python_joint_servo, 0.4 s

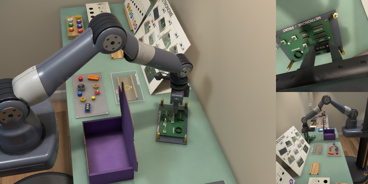R joints -10 66 56 0 56 -150, 649 103 66, 3 1 -100, 35 94 1, 36. Torso joints 566. Base. Camera 290 -728 1054, 16 68 -71, 98 -21 3
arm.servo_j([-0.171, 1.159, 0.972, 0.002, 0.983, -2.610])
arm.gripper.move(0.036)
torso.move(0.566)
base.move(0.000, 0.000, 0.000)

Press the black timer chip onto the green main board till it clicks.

arm.servo_j([-0.171, 1.186, 0.972, 0.006, 0.954, -2.628])
arm.gripper.move(0.000)
